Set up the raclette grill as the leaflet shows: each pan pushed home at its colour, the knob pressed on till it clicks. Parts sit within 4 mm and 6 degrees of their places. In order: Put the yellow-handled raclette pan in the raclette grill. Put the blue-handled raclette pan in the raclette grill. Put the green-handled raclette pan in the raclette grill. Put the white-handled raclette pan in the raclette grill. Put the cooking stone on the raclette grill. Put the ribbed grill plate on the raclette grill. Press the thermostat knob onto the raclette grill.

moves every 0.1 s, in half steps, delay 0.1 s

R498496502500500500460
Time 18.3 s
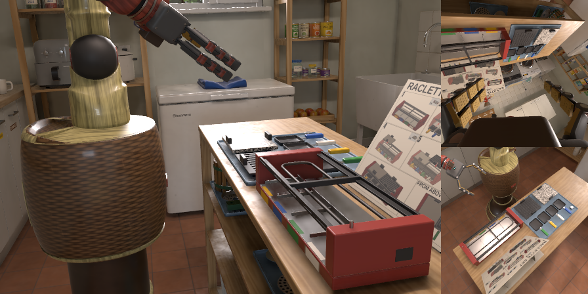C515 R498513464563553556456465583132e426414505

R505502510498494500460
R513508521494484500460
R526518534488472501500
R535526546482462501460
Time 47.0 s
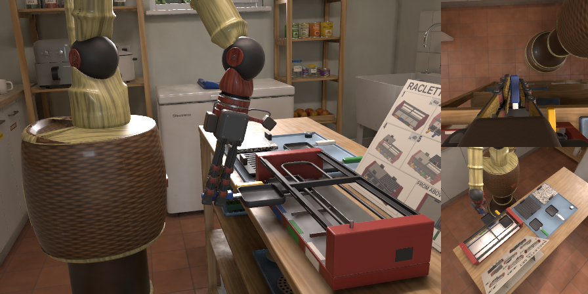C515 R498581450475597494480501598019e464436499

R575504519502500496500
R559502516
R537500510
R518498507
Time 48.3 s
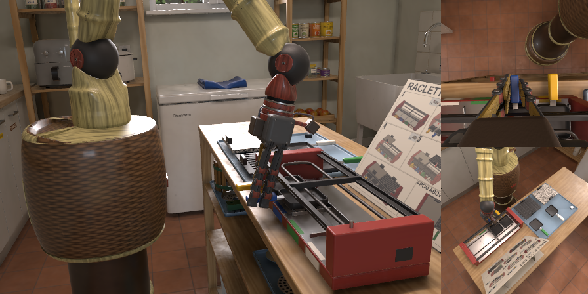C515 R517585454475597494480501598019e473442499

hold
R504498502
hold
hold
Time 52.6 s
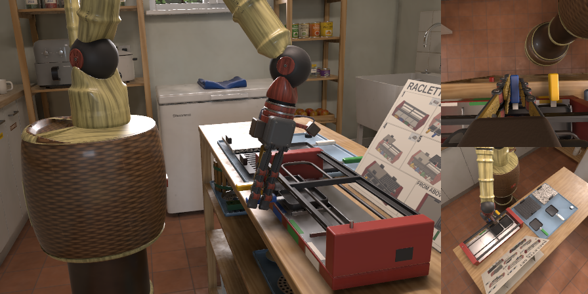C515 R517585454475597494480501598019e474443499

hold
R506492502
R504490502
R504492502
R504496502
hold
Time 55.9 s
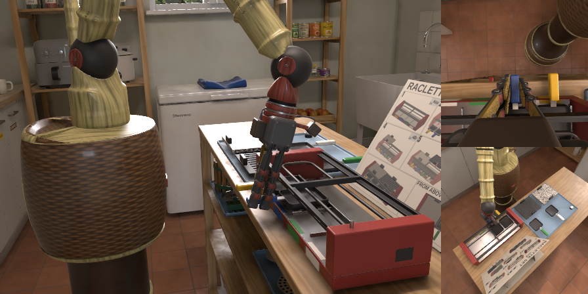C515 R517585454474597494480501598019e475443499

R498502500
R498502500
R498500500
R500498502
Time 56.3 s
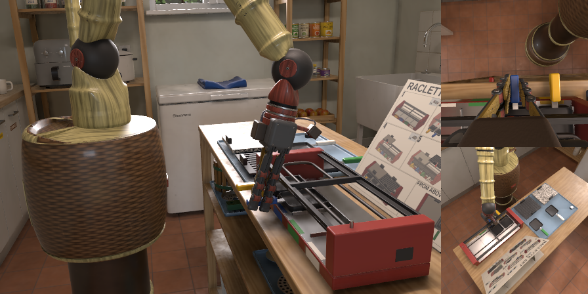C515 R517587454474596494480501598019e475444499

hold
hold
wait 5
R500498502500500500517
hold
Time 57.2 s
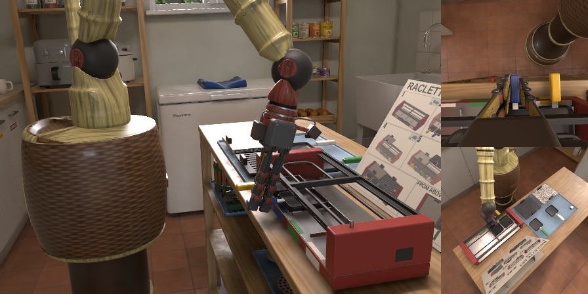C515 R517587454474596494480501598019e475444499

hold
hold
hold
R494496500
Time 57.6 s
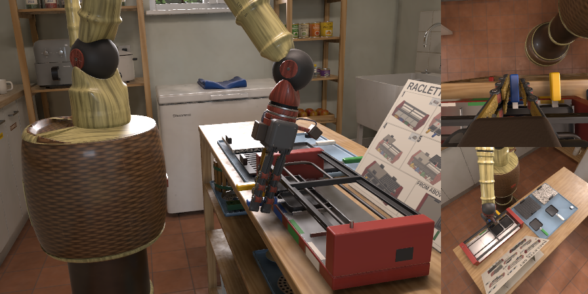C515 R518587454474596494480501598028e475444499

hold
hold
R498496502
hold
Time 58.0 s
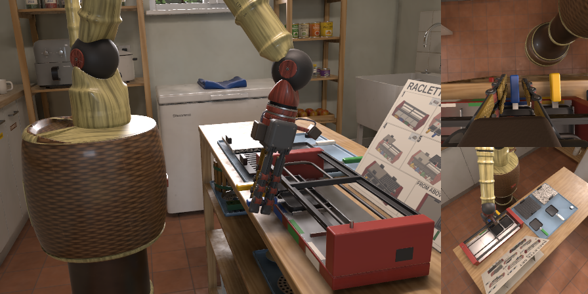C515 R518587454474596494480501598036e475444499

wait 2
R500458502500496500500
R502418502500490500500
R504378502498478498500
R502366504500466500500
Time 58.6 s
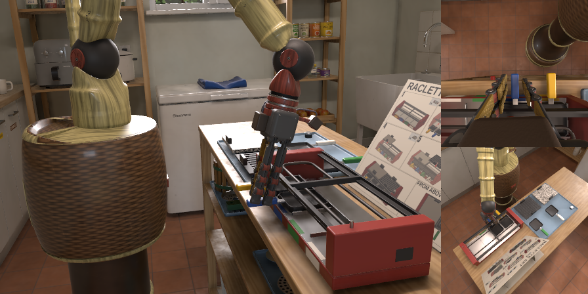C515 R518579454474596493477501597036e472439501

R511366509500458500500
R517386517500454502504
R526420526500450502500
R534452536502448502500
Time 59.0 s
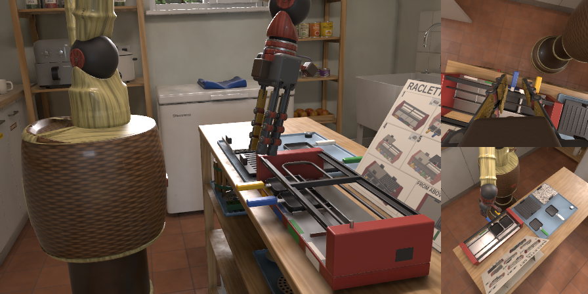C515 R520553456478596485451502587036e462426511

R539480544502448502500
R539496549500448502500
R540506551500448500500
R542510553500448500500
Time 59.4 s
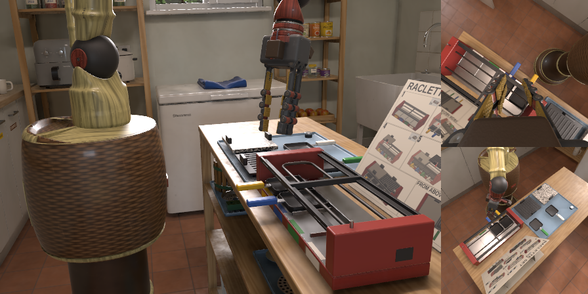C515 R529548464484596478422501563040e460424517

R544512553502448500500
R544514553502448500500
R542514553502448498500
R542512553502448498500
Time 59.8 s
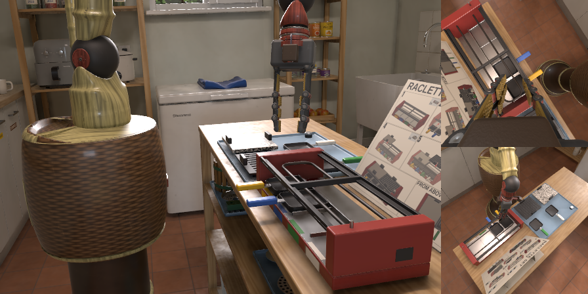C515 R539551475492596474404500529040e462424522

R542512553500448498500
R544512553500448498500
R544514553502448500500
R544512553502448500500
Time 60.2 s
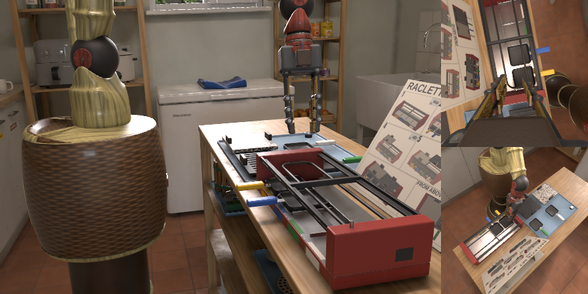C515 R548554486503596473400501491040e464425526

R544512553502448500500
R544512553502448498500
R544512553502448498500
R542512555500448498500
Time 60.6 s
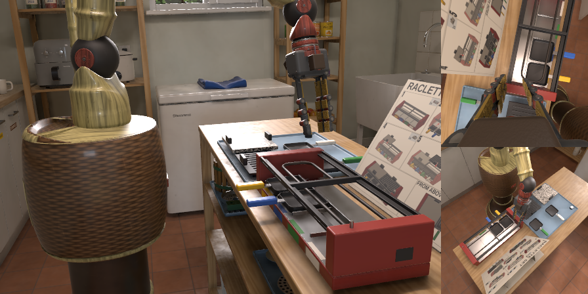C515 R559558498513597477413500450040e469427529

R544512555500448498500
R542514553502448500500
R542512553502448500500
R542512553502448500500
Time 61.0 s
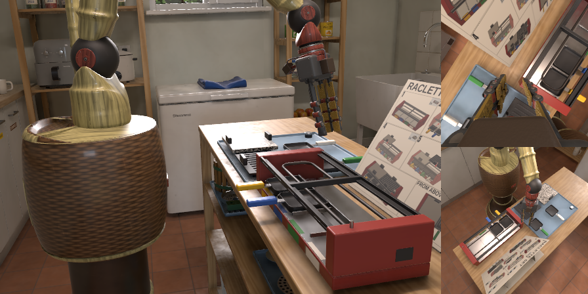C515 R567561508520596483435500424040e472428531

R544512553502448498500
R544512553500448498500
R542514553500448498500
R542514555502448500500
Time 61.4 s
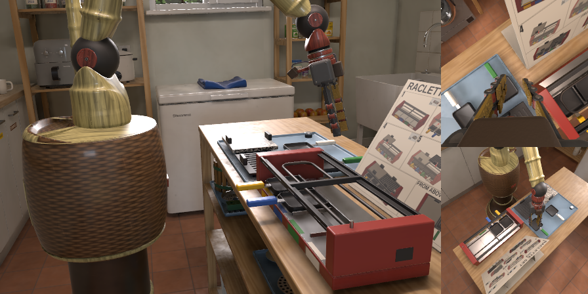C515 R577565519525597491467500405040e478432533

R542518553502448500500
R543522551502448498500
R539530544502458498500
R530532532502470500500
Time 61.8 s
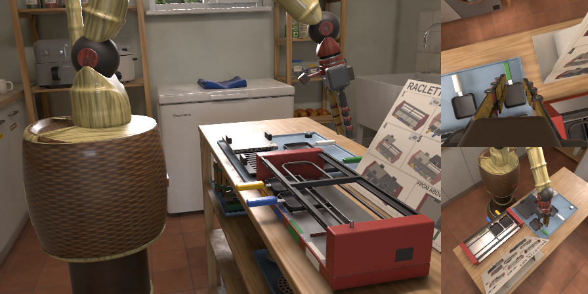C515 R587569531526597501505500400040e486437535

R515524517500484500500
R504514506500494498500
hold
hold
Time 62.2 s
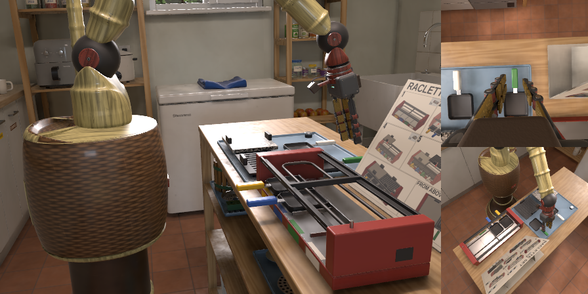C515 R591575535525597505519500402040e491442536

R500496500
hold
hold
hold
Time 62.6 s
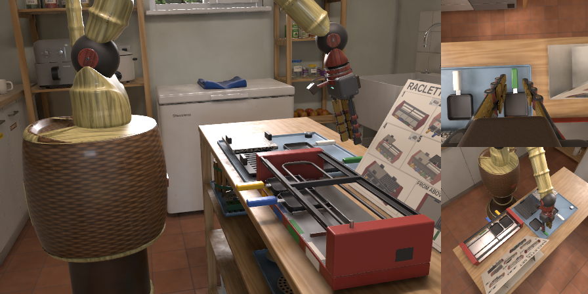C515 R592575535526597505519500402040e491443536

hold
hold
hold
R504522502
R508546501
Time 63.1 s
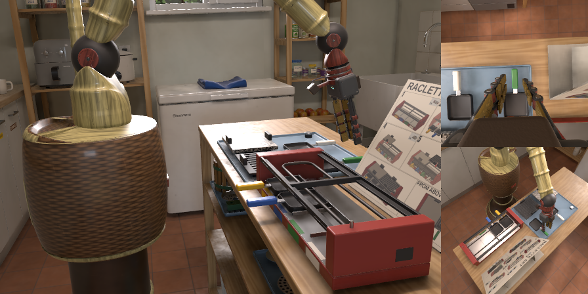C515 R592575535526596505519500402040e491442536

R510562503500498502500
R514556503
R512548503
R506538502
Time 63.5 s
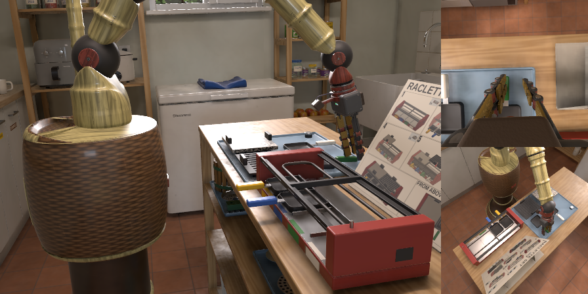C515 R596588536525597505520500402040e498452535

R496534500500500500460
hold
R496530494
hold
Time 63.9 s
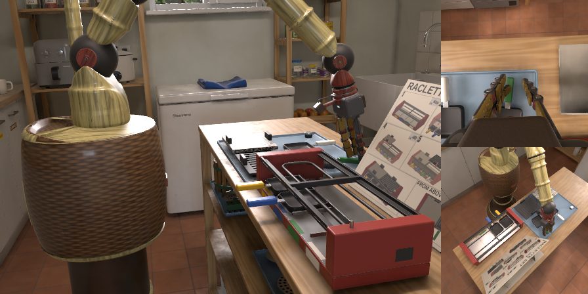C515 R596589537525597507520502402041e500453535

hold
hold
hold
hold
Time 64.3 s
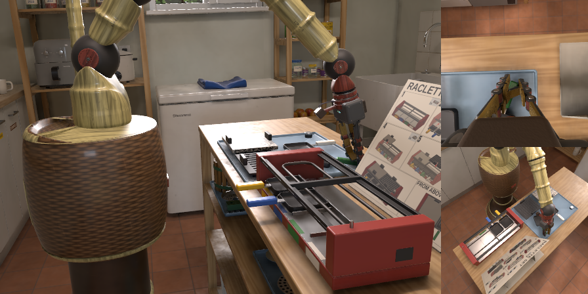C515 R596592536525597505520500402019e500455535

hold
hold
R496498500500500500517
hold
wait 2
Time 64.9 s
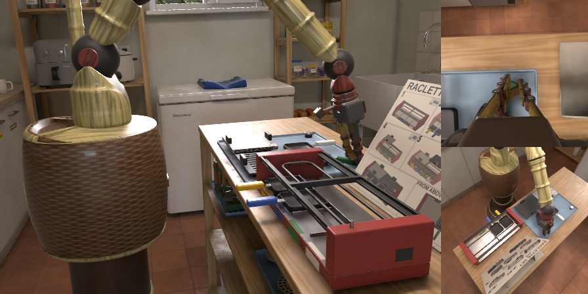C515 R596592536525597505520500402018e500454535

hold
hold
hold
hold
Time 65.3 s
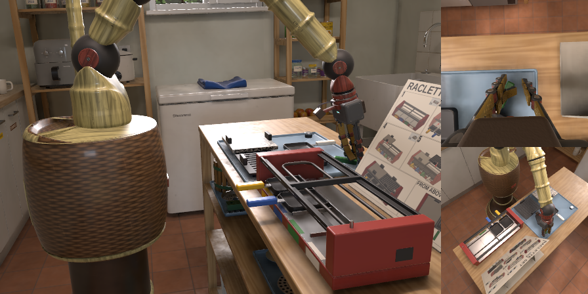C515 R596593536525597505520500402036e500454535

hold
hold
R488462499
R478426497
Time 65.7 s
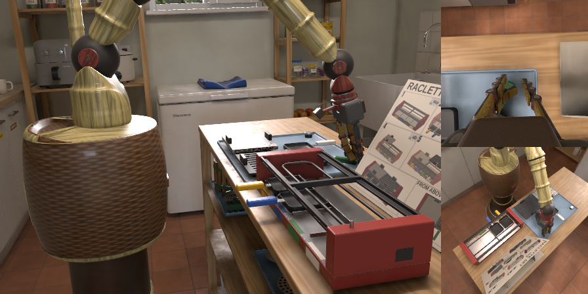C515 R595592536525597505520500402036e500454535

R478414495
R478434497498500500500
R488458499
R494476500
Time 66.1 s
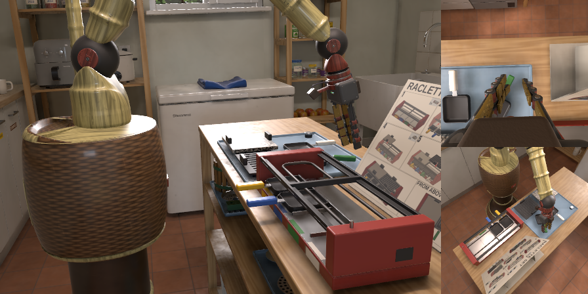C515 R591577535525597505520499402039e492443536

hold
R498494498
hold
hold
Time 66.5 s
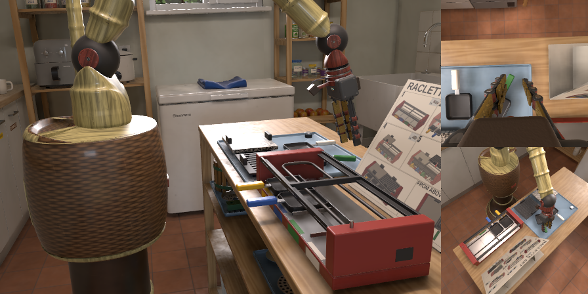C515 R591576535525597505520499402040e491443536

hold
hold
R496496504500510500500
R493496509500520500500
R487496513500528498500
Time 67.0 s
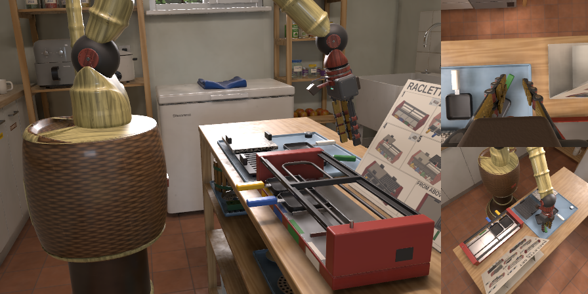C515 R591576535525597504517500402040e491443536

R485496517500532498500
R483494517500534500500
R487494515500534500500
R487498515500532500500
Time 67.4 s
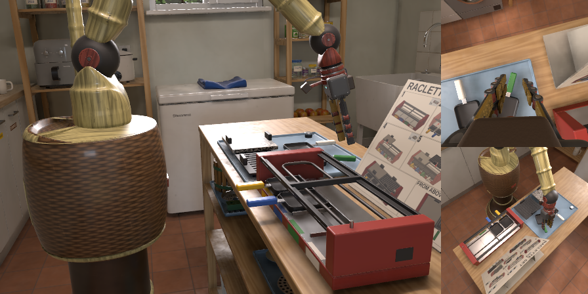C515 R589576538526597498495500400040e489441539

R487498513500530500500
R489496511500524500500
R490496507500516500500
R492496505500510500500
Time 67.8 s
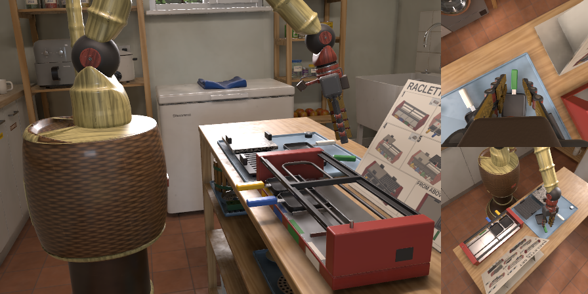C515 R587576541525597493474500403040e488440542

R496496500500506500500
R498496500
hold
hold
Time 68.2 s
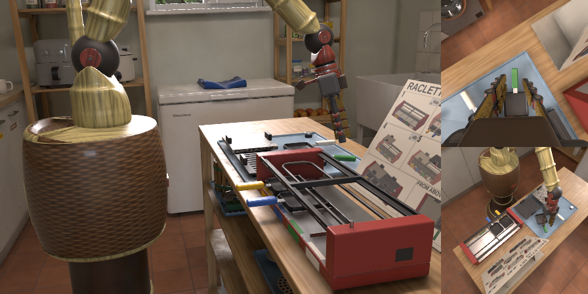C515 R586576542525597492469500405040e488440543

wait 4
R498498498
hold
R498496498
hold
hold
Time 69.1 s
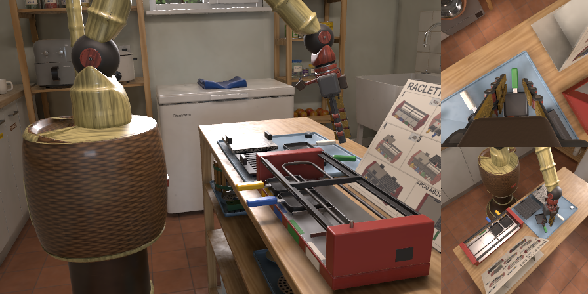C515 R586576541525597492469500405040e488440543

R504522496
R512546493
R514562493500500502500
R518556495
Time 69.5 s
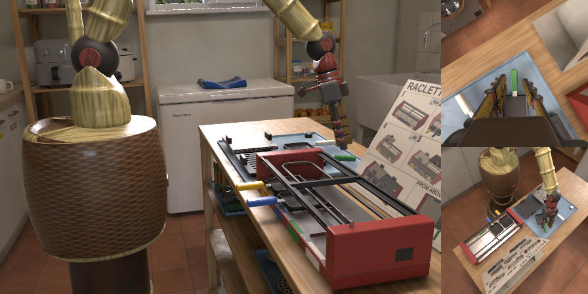C515 R588584540524597492469500405040e493446543

R512550495
R508538495
R502518496
R500502498
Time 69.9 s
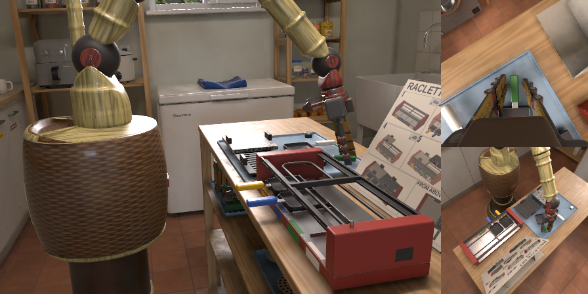C515 R590592540524597492469500405040e498452542

R498502500500500498460
hold
hold
hold
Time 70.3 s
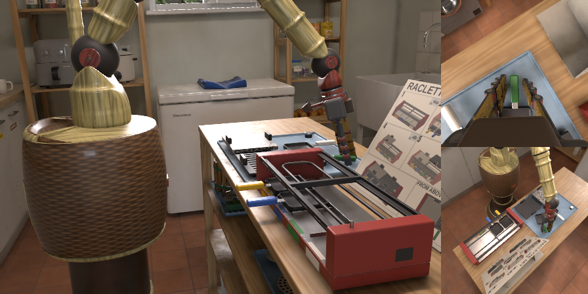C515 R590592540525597493469501405035e498452542

hold
hold
hold
hold
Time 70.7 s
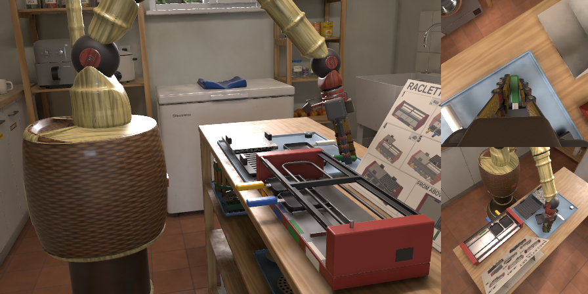C515 R591592540524597493469501405020e498452542

hold
hold
R498464496498502500500
R498426496498508500500
